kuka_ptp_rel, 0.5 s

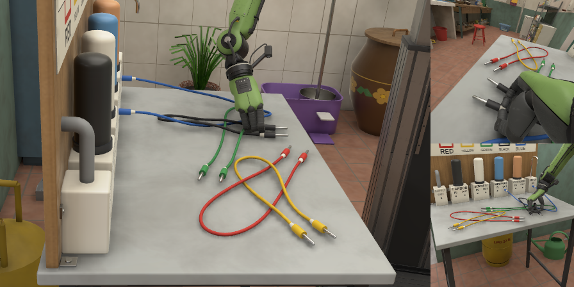R joints -59 76 77 35 81, 229 -491 775, -5 35 -94, 99 14 0, 0, tips 18 36 105, 19 54 107, 7 44 71, -10 40 64. Torso joints 720. Base. Camera 1520 -493 1317, -91 -7 -41, -12 99 9

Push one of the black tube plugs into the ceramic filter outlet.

PTP_REL {A1 0.38, A2 3.20, A3 -6.46, A4 17.81, A5 2.95}
GRIP(0.2)
SET_thumb({thumb_x -1.6, thumb_y -5.0, thumb_z 3.5})
SET_index({index_x -1.4, index_y 4.2, index_z 4.0})
SET_middle({middle_x 0.1, middle_y 0.2, middle_z -4.4})
SET_ring({ring_x 0.0, ring_y 0.2, ring_z -4.2})
